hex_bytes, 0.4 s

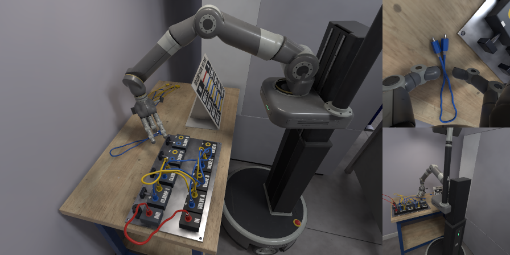R -214 695 799, 18 98 -11, 42 -17 -89, 20, tips 0 -23 158, 30 125 157, 0 21 160, -30 125 157. Base. Camera 747, -1 65 76, 100 2 0

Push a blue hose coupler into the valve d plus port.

81C7D887C7D2829748ED18008417FA8008008008007C17FF800800800800800800
